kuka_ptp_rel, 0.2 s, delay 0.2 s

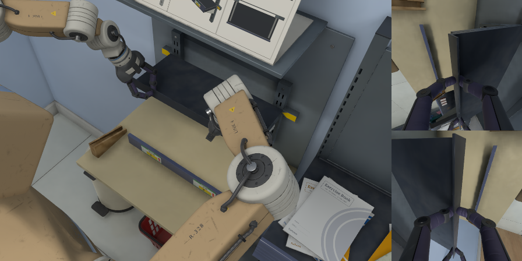R joints 116 17 -114 80 -52 16 -23, 545 -107 1036, 33 31 -89, -94 0 -34, 0, tips 0 -9 143, 0 6 142. L joints 117 20 -115 81 -51 16 -24, 546 125 1035, 33 -31 -89, 94 0 34, 0, tips 0 7 143, 0 -9 142. Torso joints 504. Camera 3 -418 1811, 51 36 -78, 59 -80 2

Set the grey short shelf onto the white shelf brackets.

R: PTP_REL {A1 -0.44, A2 -0.04, A3 -0.08, A4 -0.25, A5 0.19, A6 0.06, A7 -0.17}
L: PTP_REL {A1 -0.56, A2 -0.01, A3 -0.10, A4 -0.32, A5 0.18, A6 0.17, A7 -0.17}
